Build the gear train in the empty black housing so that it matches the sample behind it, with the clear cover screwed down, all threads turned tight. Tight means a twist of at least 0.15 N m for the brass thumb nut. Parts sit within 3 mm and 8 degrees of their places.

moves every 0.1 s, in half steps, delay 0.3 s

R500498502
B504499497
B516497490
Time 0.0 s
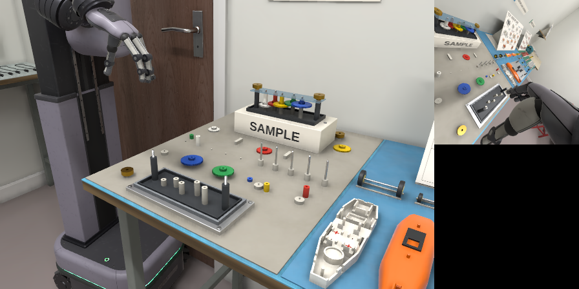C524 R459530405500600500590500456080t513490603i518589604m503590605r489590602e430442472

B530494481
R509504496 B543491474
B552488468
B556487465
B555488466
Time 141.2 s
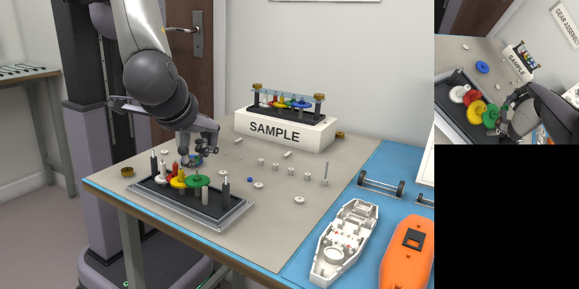C524 R491565381504600503559496581001t514528591i515547592m506538554r491535549e458466402

R499500504500500498500
R502502502501500496500
R502504502
R502506502
R499506504502500498500
R499506504
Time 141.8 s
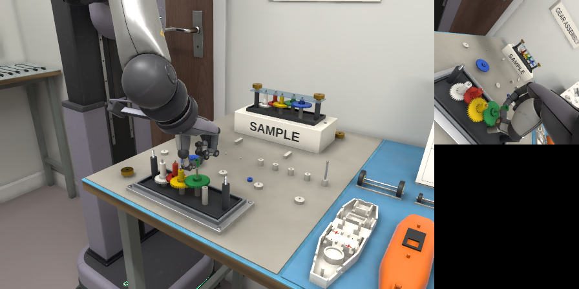C524 R492566380505600503559495581001t514528591i515547592m506538554r491535549e458467401

R500504502
R500502502
hold
hold
R500506502
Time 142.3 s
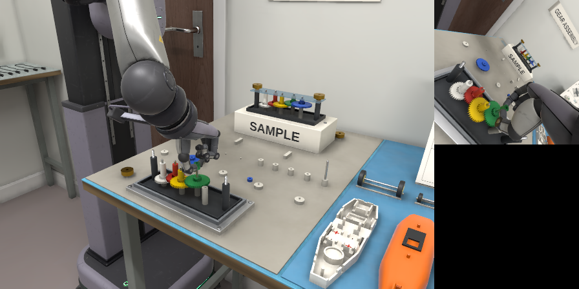C524 R492567380506600504559493580001t514528591i515547592m506538554r491535549e457468400

R500512502
R500518502
R500520502
R500516502
hold
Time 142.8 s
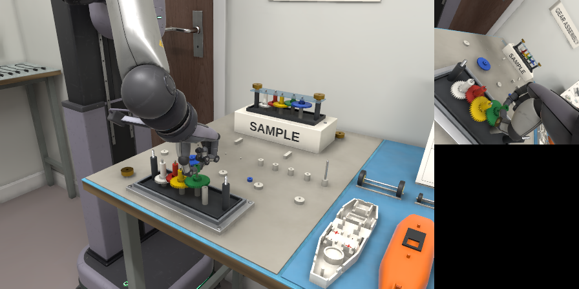C524 R492569380506600504559493580001t514528591i515547592m506538554r491535549e458469400

hold
hold
Rt501503499r500501500
Rt500501500i500499500r500501500
Rt500499500i500501500r500499500
Rt500498500i500502500r500499500
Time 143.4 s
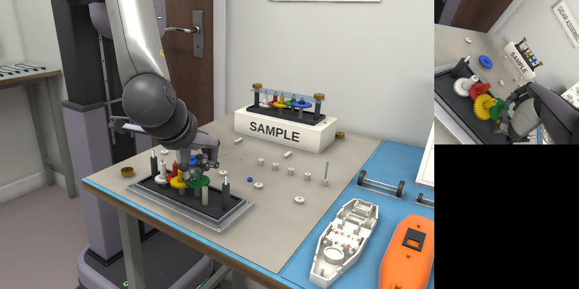C524 R492571380506600504559493580001t514528591i515547592m506538554r491535549e458472400

Rt500496500i500503500
Rt500495501i499504500
Rt500495500i499507500m500499504r500500503
Rt500498500m500500505r500499505
Rm500500505
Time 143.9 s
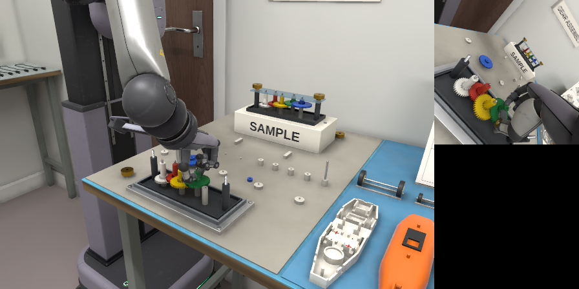C524 R492571380506600504559493580004t514526591i515549592m506538554r491534549e458472400

Rm500500505r500500504
R500496502
R500480502r500500502e492484500
R503462505498502500500t500504500i500496500e491468504
R519434508500506502500t500503499i500497499e495448515
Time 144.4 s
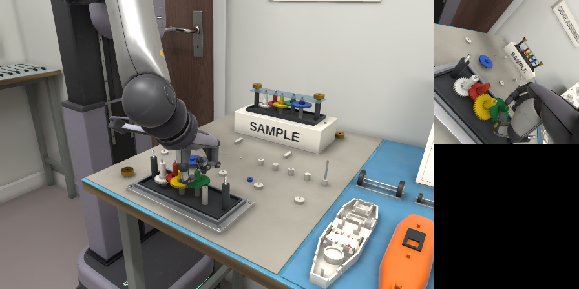C524 R492571380506600504559493580011t514523591i514556592m506537560r492534554e458472400

R542420512500514502500t500503500i500497500
R576436519499524504500t500501499i500498499
R605466525499534504500t500501500i500499500
R623494528499540504500t500500499i500498499
R631508530499544504500t500500501i500500501
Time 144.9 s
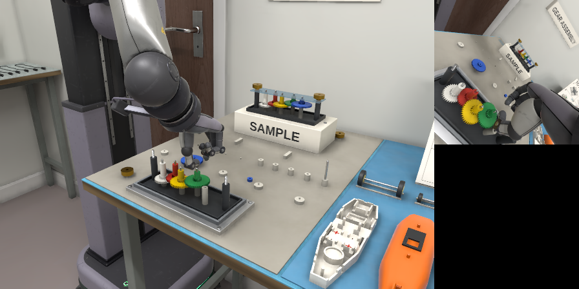C524 R494563381506600503562494579007t514526590i515553592m506537562r492534555e457465402

R633514530499544504500t500501499i500498499
R632516532499544504500t500500501i500501500
R634518532498544502500e555540541
R633518530498544502500
R625516528498542502500
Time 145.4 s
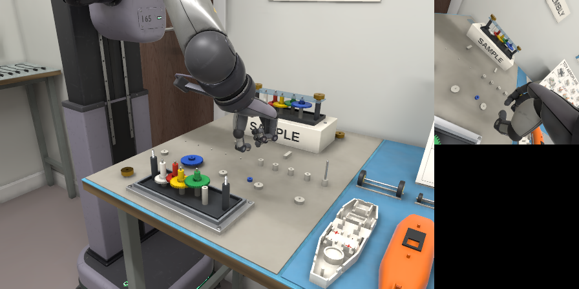C524 R519560386503600502581497559005t514526590i515552592m506537562r492534555e468465410

R613516526498540502500
R586522521498530502500
R556526515498520500500
R529522508
R511512504
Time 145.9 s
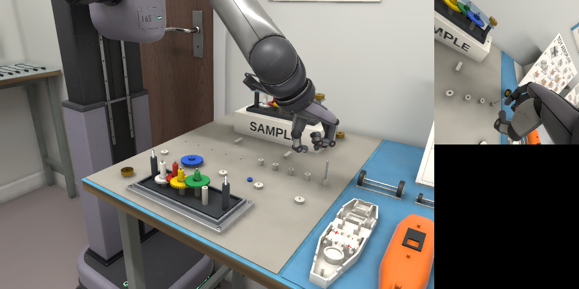C524 R545564391500600501595500532006t514526591i515553591m506537562r492534555e480475420

hold
hold
hold
hold
hold
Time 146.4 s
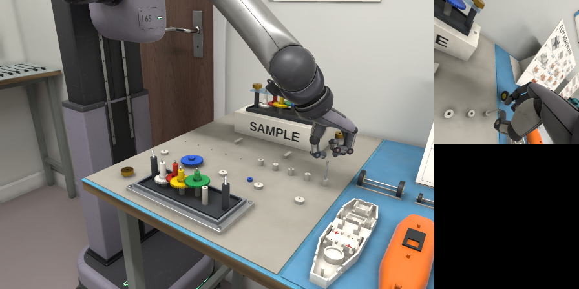C524 R553568393500600500597500523006t514526591i515553591m506537562r492534555e483482423

hold
R498498502
hold
hold
R498498502
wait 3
R500506502
R500516502
R500524502
R500526502
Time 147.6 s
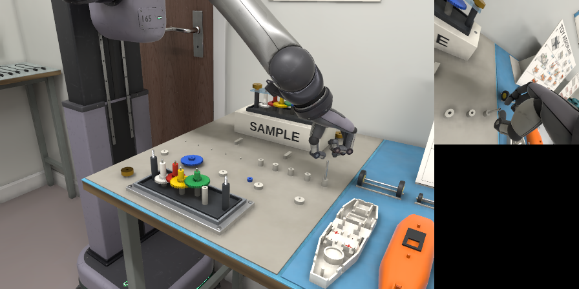C524 R552568393500600500597500523006t514526591i515553591m506537562r492534555e483481423

hold
hold
hold
Rt500504500i500496501
Rt500505500
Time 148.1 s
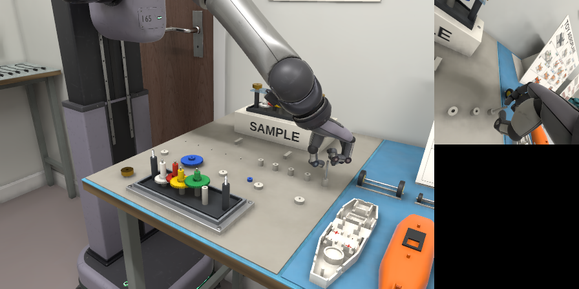C524 R552572393500600500597500523006t514526591i515553591m506537562r492534555e483485422

Ri500495500
Rt500500499i500498499
Rt501502498i501496498m500500499r500500499
Rt500498500i500499500m499500500r500501500
Rt500501499i500497499m500500499r500500499
Rt500503498i500496498m500500497r500500497
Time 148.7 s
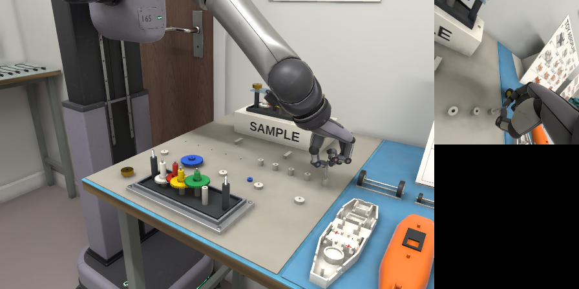C524 R552572393500600500597500523000t514530590i515548592m506537562r492534555e483486422

Ri501496498
Rt501504499m500500497
Rm500500497r500500498
R500496502i500497499r500500498
R500492502t500503499m500500497r500500498
